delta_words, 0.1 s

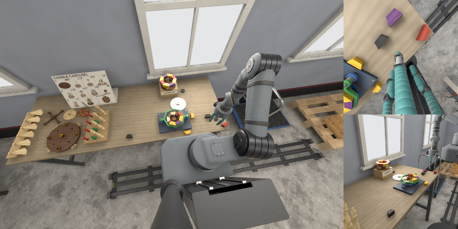R 341 830 377, -1 100 -1, 100 1 5, 53. Base. Camera 940, 0 89 46, 100 0 0

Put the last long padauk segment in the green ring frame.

R right 57 down 13 away 5 cw 3
